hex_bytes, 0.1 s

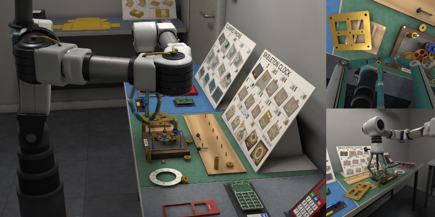R -62 615 1407, 1 100 -1, -6 -1 -100, 24, tips 0 -19 199, 16 9 199, -16 9 200. Camera 683, 0 38 92, 100 1 0

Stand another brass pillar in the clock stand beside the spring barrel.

800800800800800800DCC800800800800800800800800800
